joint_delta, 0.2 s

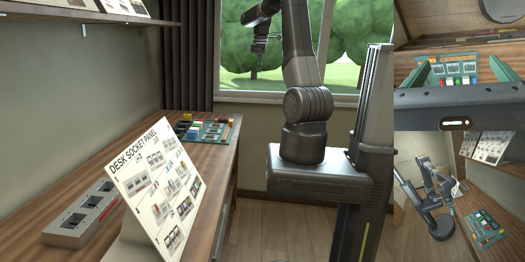R joints 66 33 67 0 80 -66, 221 -516 375, 0 0 -100, 0 100 0, 110. Torso joints 520. Base. Camera 213 969 541, 20 -93 -32, -98 -21 0

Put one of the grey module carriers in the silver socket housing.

R463561455501483537500
